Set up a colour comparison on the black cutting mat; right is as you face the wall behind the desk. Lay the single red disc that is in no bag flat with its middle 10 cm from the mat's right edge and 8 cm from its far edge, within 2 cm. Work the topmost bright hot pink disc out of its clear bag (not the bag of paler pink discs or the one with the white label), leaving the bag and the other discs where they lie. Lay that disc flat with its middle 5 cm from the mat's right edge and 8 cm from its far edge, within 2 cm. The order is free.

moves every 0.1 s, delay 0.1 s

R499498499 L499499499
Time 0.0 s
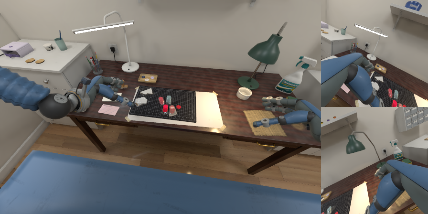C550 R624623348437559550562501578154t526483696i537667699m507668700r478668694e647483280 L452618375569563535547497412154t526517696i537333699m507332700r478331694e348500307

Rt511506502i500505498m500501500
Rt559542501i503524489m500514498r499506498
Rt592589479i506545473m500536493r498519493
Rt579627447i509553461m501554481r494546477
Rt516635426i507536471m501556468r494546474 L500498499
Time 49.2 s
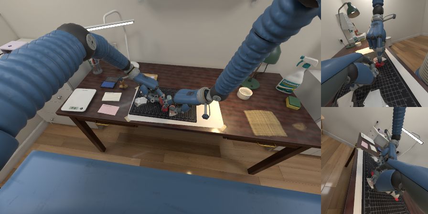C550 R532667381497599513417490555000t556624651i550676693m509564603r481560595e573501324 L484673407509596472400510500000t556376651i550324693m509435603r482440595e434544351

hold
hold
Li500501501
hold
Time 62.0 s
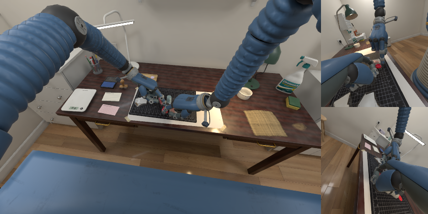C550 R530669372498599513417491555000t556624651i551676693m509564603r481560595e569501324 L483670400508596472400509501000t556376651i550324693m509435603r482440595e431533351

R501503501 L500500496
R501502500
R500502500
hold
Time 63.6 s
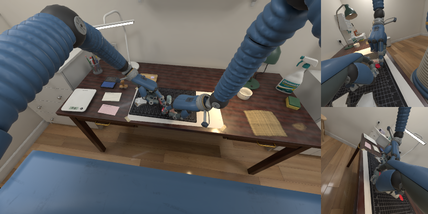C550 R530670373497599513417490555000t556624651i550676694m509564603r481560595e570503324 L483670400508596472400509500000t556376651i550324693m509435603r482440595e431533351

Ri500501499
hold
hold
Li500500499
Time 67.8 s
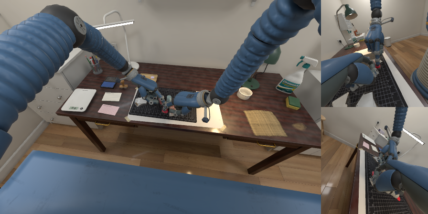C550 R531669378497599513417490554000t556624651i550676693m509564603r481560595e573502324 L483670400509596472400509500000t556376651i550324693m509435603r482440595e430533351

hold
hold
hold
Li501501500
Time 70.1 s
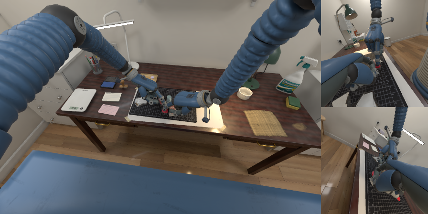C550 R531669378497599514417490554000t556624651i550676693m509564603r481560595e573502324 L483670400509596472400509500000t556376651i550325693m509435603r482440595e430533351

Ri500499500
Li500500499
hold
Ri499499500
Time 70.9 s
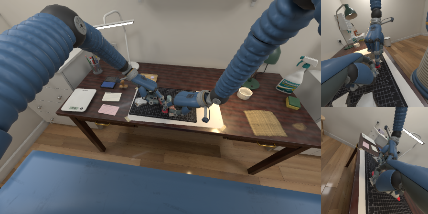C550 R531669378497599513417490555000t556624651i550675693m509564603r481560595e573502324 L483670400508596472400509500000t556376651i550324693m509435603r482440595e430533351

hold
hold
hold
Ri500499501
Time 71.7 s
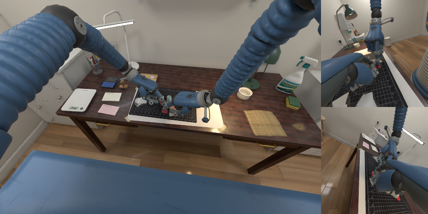C550 R531669378497599514417490555000t556624651i550675693m509564603r481560595e573502324 L483670400509596472400509500000t556376651i550325693m509435603r482440595e430533351

hold
hold
hold
hold
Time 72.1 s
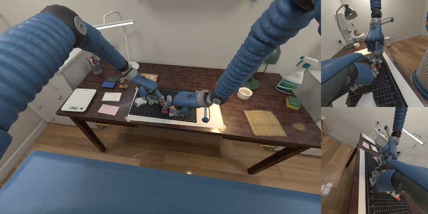C550 R531669378497599514417490555000t556624651i550675693m509564603r481560595e573502324 L483670400509596472400509500000t556376651i550325693m509435603r482440595e430533351

hold
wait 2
Ri499500500
hold
hold
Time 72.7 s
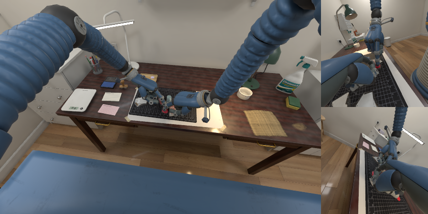C550 R531669378497599514417490555000t556624651i550676693m509564603r481560595e573502324 L483670400509596472400509500000t556376651i550325693m509435603r482440595e430533351

hold
hold
hold
Li500500501
Ri499499500
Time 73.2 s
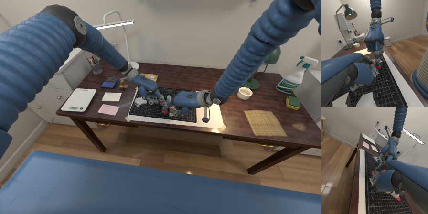C550 R531669378497599514417490555000t556624651i550676693m509564603r481560595e573502324 L483670400509596472400509500000t556376651i550324694m509435603r482440595e430533351

hold
Li500499499
Li500500499
Ri500499501 Li500499499
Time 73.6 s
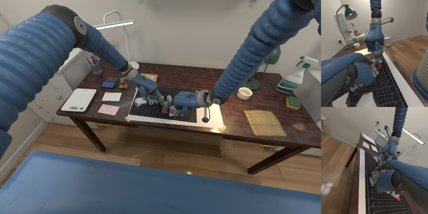C550 R531669378497599513417490555000t556624651i550676693m509564603r481560595e573502324 L483670400509596472400509500000t556376651i550324693m509435603r482440595e430534351

Li500501500
hold
hold
hold
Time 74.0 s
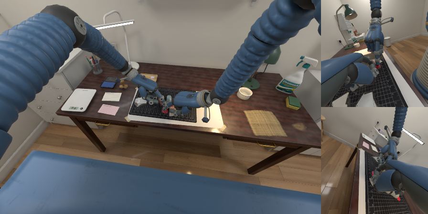C550 R531669378497599514417490555000t556624651i550676693m509564603r481560595e573502324 L483670400508596472400509501000t556376651i550324693m509435603r482440595e431533351

hold
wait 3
Li501500501
hold
hold
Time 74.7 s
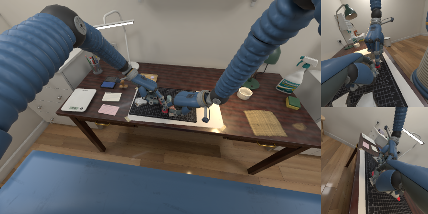C550 R531669378497599514417490555000t556624651i550675694m509564603r481560595e573502324 L483670400509596472400509500000t556376651i550324694m509435603r482440595e431533351

Li501499500
Li500501500
Ri499500500
Li500501499
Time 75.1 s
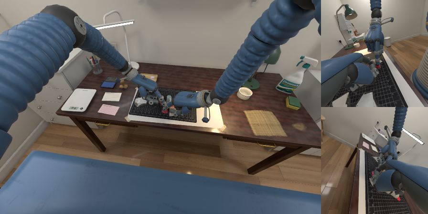C550 R531669378497599514417490555000t556624651i550676693m509564603r481560595e573502324 L483670400509596472400509500000t556376651i550324694m509435603r482440595e430533351

Li500499499
Li500500499
hold
Ri500499500 Li500501500
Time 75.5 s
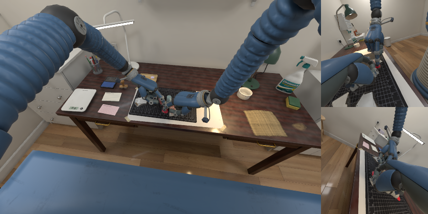C550 R531669378497599513417490555000t556624651i550676693m509564603r481560595e573502324 L483670400508596472400509501000t556376651i550324692m509435603r482440595e431533351

Li500501501
hold
hold
hold
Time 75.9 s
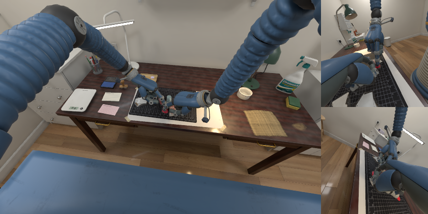C550 R531669378497599513417490555000t556624651i550676693m509564603r481560595e573502324 L483670400508596472400509501000t556376651i550324693m509435603r482440595e431533351

hold
hold
hold
hold
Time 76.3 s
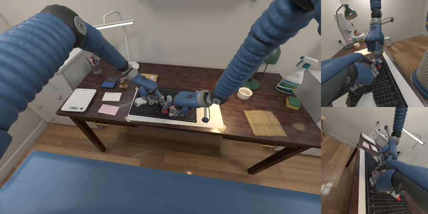C550 R531669378497599513417490555000t556624651i550676693m509564603r481560595e573502324 L483670400508596472400509501000t556376651i550324693m509435603r482440595e431533351

Li500501501
hold
hold
hold
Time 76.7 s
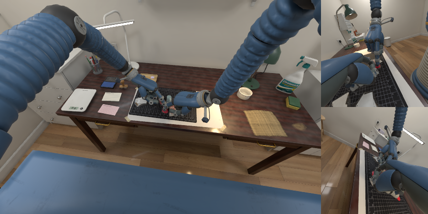C550 R531669378497599513417490555000t556624651i550676693m509564603r481560595e573502324 L483670400509596472400509501000t556376651i550324694m509435603r482440595e430533351

hold
Ri500499501
Li500500499
hold
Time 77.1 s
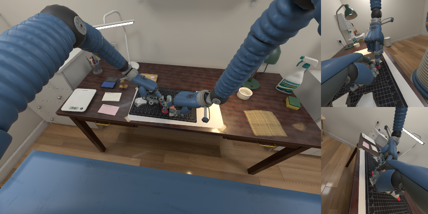C550 R531669378497599513417490555000t556624651i550676693m509564603r481560595e573502324 L483670400509596472400509501000t556376651i550325694m509435603r482440595e430533351

hold
hold
hold
hold
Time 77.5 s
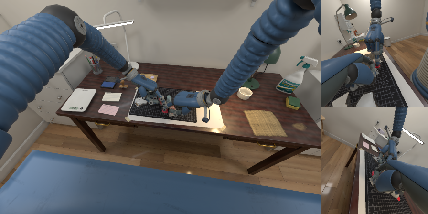C550 R531669378497599514417490555000t556624651i550676694m509564603r481560595e573502324 L483670400508596472400509501000t556376651i550324693m509435603r482440595e431533351

Ri499499500 Li500500501
hold
hold
Ri500499500
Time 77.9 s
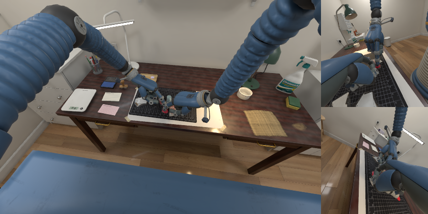C550 R531669378497599513417490555000t556624651i550675693m509564603r481560595e573502324 L483670400508596472400509501000t556376651i550324694m509435603r482440595e431533351

hold
Ri500499500
hold
hold
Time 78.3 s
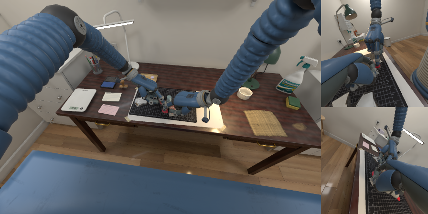C550 R531669378497599513417490555000t556624651i550675693m509564603r481560595e573502324 L483670400509596472400509501000t556376651i550324694m509435603r482440595e430533351

hold
Li500500499
Li499501499
hold
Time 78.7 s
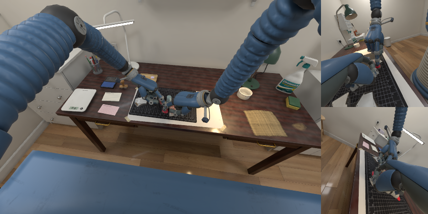C550 R531669378497599513417490555000t556624651i550675693m509564603r481560595e573502324 L483670400508596472400509501000t556376651i550325693m509435603r482440595e431533351

hold
Li501500501
Ri500500501
hold
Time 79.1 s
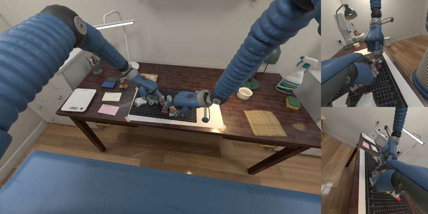C550 R531669378497599513417490555000t556624651i550675693m509564603r481560595e573502324 L483670400508596472400509501000t556376651i550324693m509435603r482440595e431533351

hold
hold
hold
Ri500500499
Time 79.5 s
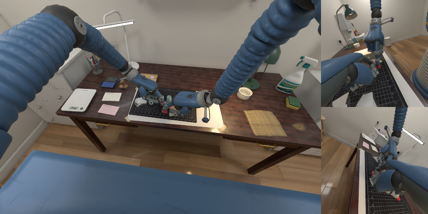C550 R531669378497599514417490555000t556624651i550676694m509564603r481560595e573502324 L483670400509596472400509500000t556376651i550324693m509435603r482440595e430533351

hold
hold
hold
hold
Ri500499501
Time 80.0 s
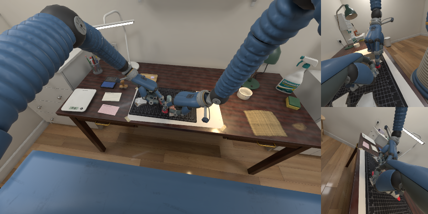C550 R531669378497599513417490555000t556624651i550676693m509564603r481560595e573502324 L483670400509596472400509500000t556376651i550324693m509435603r482440595e430533351

hold
hold
Ri499499500
hold
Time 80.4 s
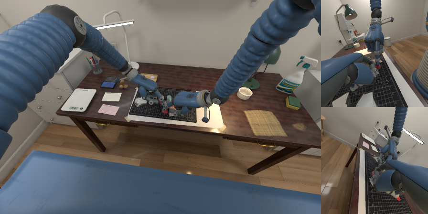C550 R531669378497599514417490555000t556624651i550675693m509564603r481560595e573502324 L483670400509596472400509500000t556376651i550324693m509435603r482440595e430533351

hold
hold
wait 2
Ri499500501
Li500501499
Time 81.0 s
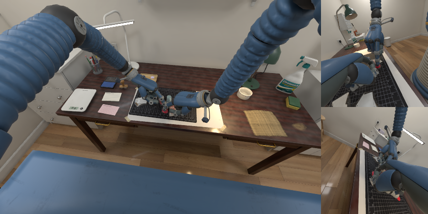C550 R531669378497599513417490555000t556624651i550676693m509564603r481560595e573502324 L483670400509596472400509500000t556376651i550324693m509435603r482440595e430533351

hold
hold
Ri500499500
Ri500499500 Li500500501
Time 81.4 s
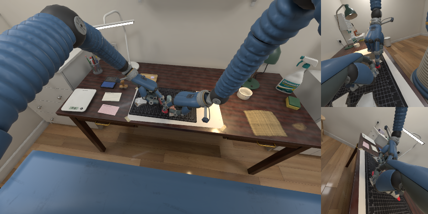C550 R531669378497599513417490555000t556624651i550676694m509564603r481560595e573502324 L483670400508596472400509501000t556376651i550325692m509435603r482440595e431533351

hold
Li500500501
hold
hold
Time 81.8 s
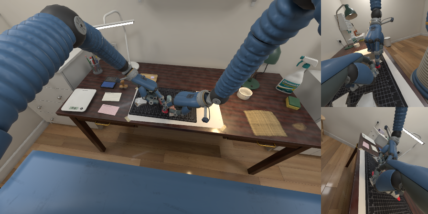C550 R531669378497599513417490555000t556624651i550676693m509564603r481560595e573502324 L483670400509596472400509501000t556376651i550324693m509435603r482440595e430533351

hold
hold
hold
hold
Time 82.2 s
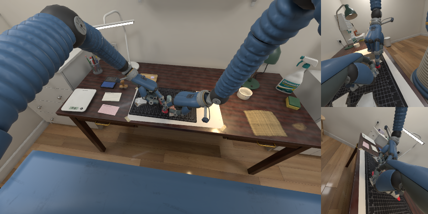C550 R531669378497599514417490555000t556624651i550676693m509564603r481560595e573502324 L483670400509596472400509501000t556376651i550324693m509435603r482440595e430533351

Ri500499500
hold
hold
hold
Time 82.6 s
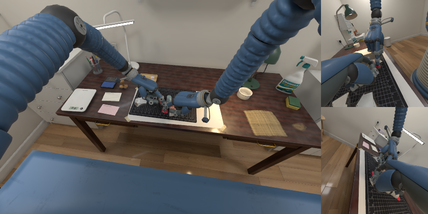C550 R531669378497599513417490555000t556624651i550676693m509564603r481560595e573502324 L483670400509596472400509501000t556376651i550324693m509435603r482440595e430533351

hold
hold
hold
hold
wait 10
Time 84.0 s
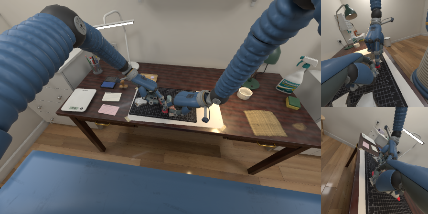C550 R531669378497599513417490555000t556624651i550676693m509564603r481560595e573502324 L483670400509596472400509501000t556376651i550324693m509435603r482440595e430533351

hold
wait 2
Ri500500501
hold
hold
